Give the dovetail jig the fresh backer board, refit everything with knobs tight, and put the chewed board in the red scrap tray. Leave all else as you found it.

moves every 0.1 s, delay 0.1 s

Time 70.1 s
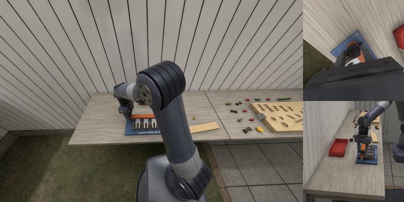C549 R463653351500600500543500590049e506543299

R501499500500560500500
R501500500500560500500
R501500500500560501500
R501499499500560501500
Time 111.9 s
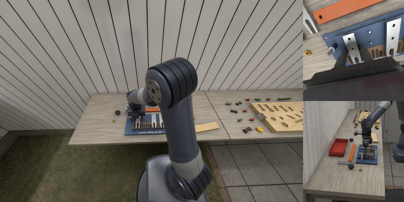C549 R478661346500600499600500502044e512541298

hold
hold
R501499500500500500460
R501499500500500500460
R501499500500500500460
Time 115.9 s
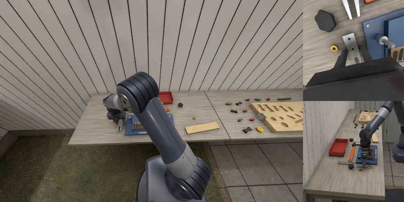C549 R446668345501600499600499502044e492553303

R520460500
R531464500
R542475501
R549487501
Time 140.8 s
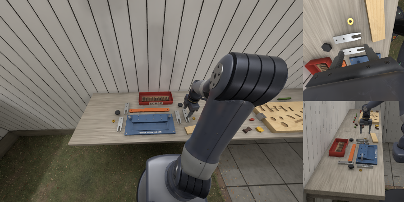C549 R565651351498600500513500401066e547535292

R522513458500498498500
R519512463500498498500
R512511476
R506510488
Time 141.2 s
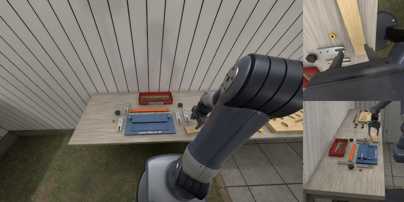C549 R574657333500600500516500401066e550533286

R502507497
hold
hold
hold
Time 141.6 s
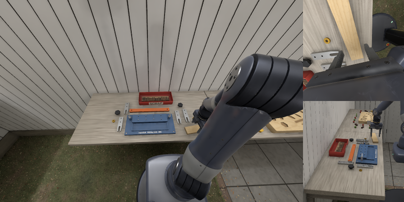C549 R576660330500600500516500401066e551533286

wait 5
R500500500
hold
hold
R499508500500499500500
R498515500
R499517500
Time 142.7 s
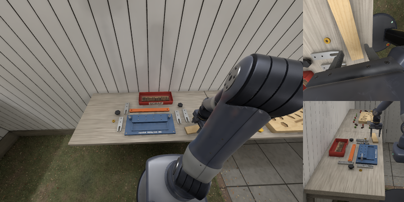C549 R576662330500600500517500401066e552534288

R500516500
R500510500
hold
hold
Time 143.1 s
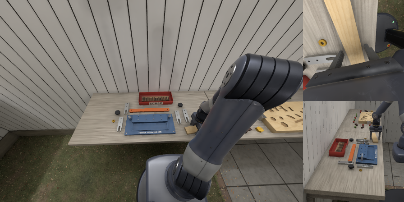C549 R575668330500600500517500401066e554536293

R500500499500500500460
R500500499500500500460
R500500499500500500460
R500499500500500500460
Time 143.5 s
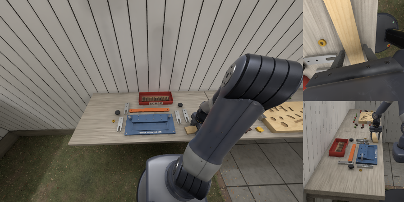C549 R575668330500600500517500402056e555536293

R500499500500500500490
R500499500500500500490
R500500500500500500490
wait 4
R500492499
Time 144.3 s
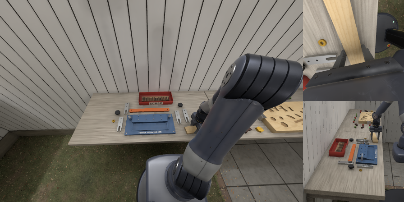C549 R575668330500600500517500401049e554536293

R498486499
R489486500500501500500
R476489501
R461492502500502500500
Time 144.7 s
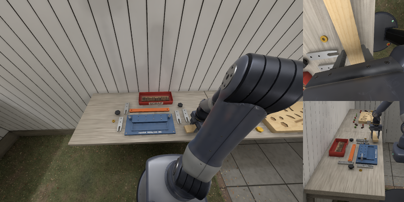C549 R572663330500600500516500401049e552534290

R450494503
R444495502500502500500
R442495502500503500500
R442495502500503500500
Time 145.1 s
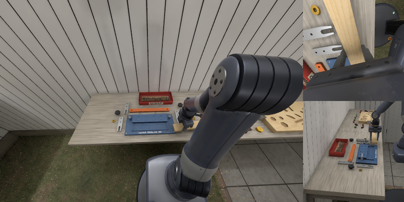C549 R550661332501600499513499401049e543532286

R443494503500502500500
R442494503500502501500
R442495502501503501500
R443495502500503500500
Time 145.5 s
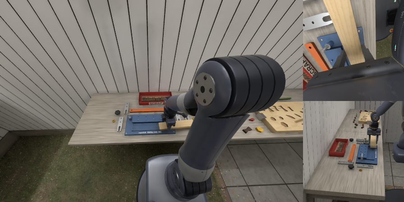C549 R526659333502600499509499400049e535532284

R443494503500503500500
R443494503
R444495503500502501500
R449495503500503501500
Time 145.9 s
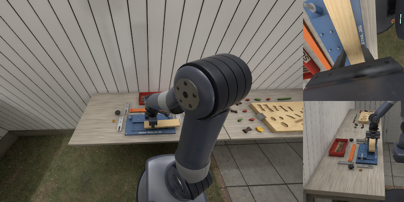C549 R501656335503600500506500400049e526533286

R456497502500502500500
R471502501500501500500
R485506501
R495505501
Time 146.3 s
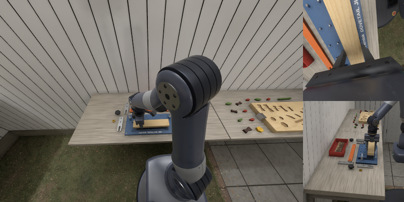C549 R485657336503600500503500400049e518535289

hold
hold
hold
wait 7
R502504499
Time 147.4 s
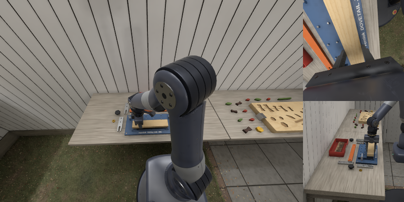C549 R484658336503600500503500400049e517536290

R502508499
R502510501
R501509502
R501507502
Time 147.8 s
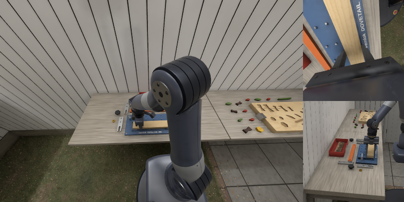C549 R485661336503600500503499400049e515537292

R500506501
R499504500
R498501500
R499501499500500501500
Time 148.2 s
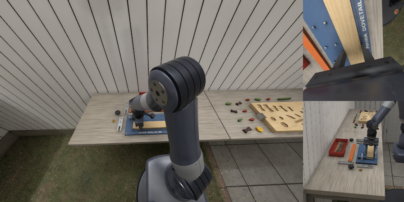C549 R484663337503600500503500400049e514538294

R500501499500500502500
R501501499499500502500
R501501499
hold
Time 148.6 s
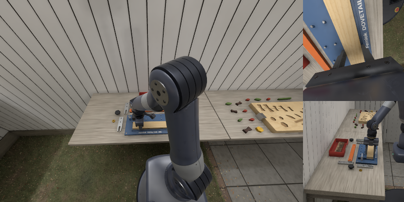C549 R484663337500600500503500400049e514538294

hold
R501501499500500500510
R501501499500500500509
hold
hold
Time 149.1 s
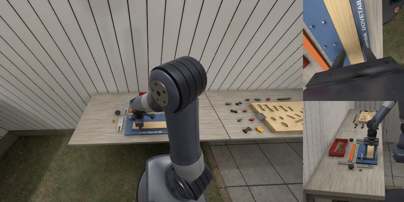C548 R484663336500600500503500400059e514538294

hold
hold
R501495500
R499486500499498500500
R493473501499490500500
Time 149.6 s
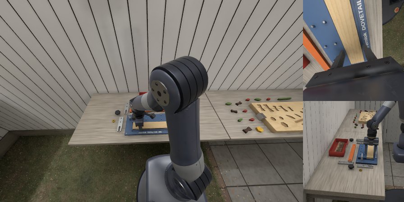C549 R484662336501600500503500400058e515538293

R485467503500481500495
R473474505500468500500
R463486507500456500494
R458499508500451500500
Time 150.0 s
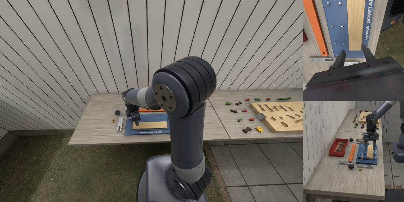C549 R474651338501600500539500408050e516536289

R457508509500450500497
R458512509500450500500
R459513508500450501500
R465520507500457501500
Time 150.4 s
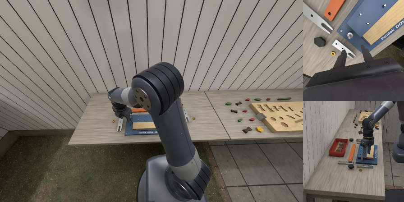C549 R456654342501600500592499460047e505542295

R471526506500465500500
R484524503500480500500
R494516501500492501497
R500508500
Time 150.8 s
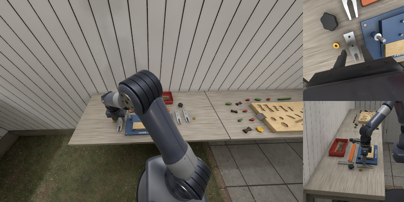C549 R446664345501600499600499502047e494551301

hold
R501500499
hold
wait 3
R501505499
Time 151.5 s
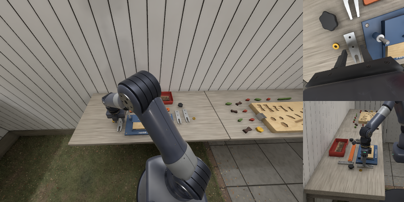C549 R445665345500600500600500502044e493551302

R501511499
R501513499
R501511500
R501507500
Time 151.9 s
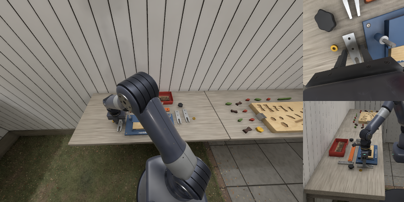C549 R445670345500600499600500502044e492553303

hold
hold
R501498499500500500460
R500499499500500500460
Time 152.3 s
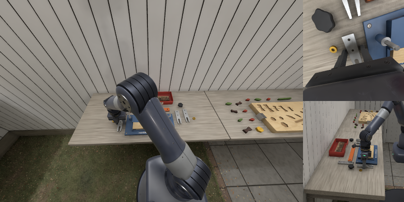C549 R445671345500600499600500502044e491554303

R500499500500500500460
hold
hold
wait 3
R501494499
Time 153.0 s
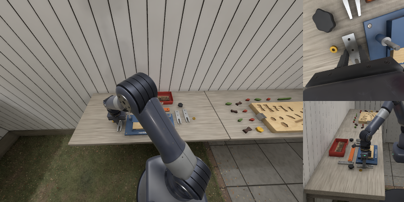C549 R445671345501600499600499502031e491554303

R501486499
R501473499
R503463500
R511460500
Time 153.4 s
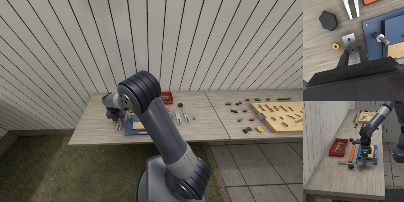C549 R445663345500600499600500502031e493551301

R521464501
R535476501
R546489502
R551496502
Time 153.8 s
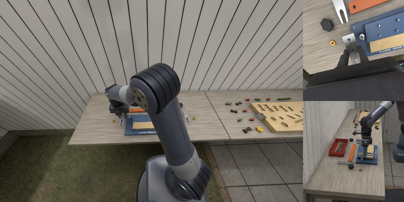C549 R457651345500600499600500502031e503543296

R551500502
R542510502
R529518501
R516519500
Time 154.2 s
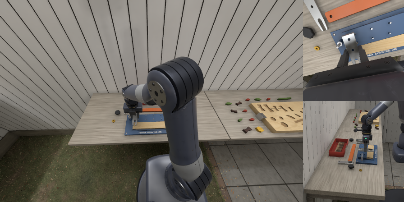C549 R476653346500600499600500502031e513539294

R507513500
R502507500
hold
hold
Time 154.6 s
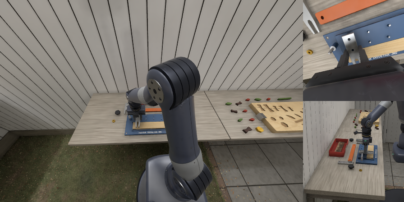C549 R478659346500600499600500502031e513540297

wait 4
R501504498
R501509498
R501510498
R501509499
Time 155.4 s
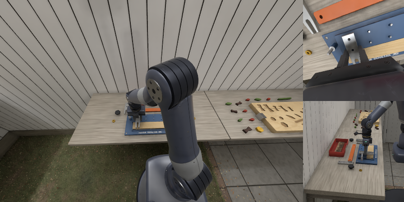C549 R478661346501600499600500502031e512541298

R501505499
hold
hold
R501501500500499499513
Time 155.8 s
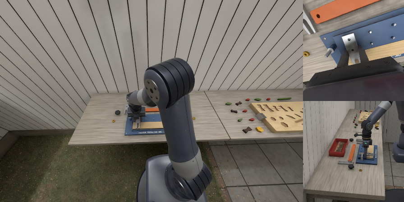C549 R478663345501600499600500502031e511541299

hold
R501501500500500500500
hold
hold
